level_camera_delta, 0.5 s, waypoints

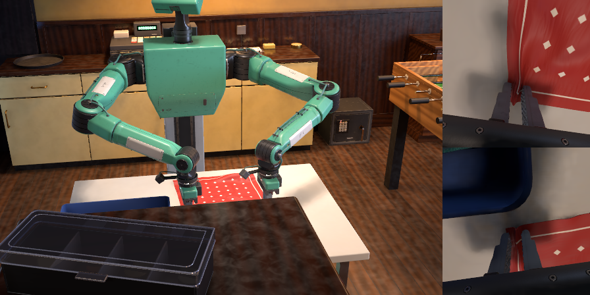R -120 941 1500, 0 100 0, -21 0 98, 16. L 151 941 1554, 0 100 0, -20 0 98, 15. Base. Camera 954, 0 42 91, 100 1 0

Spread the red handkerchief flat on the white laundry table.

R497503510500500500484 L498503510500500500488 B500500500
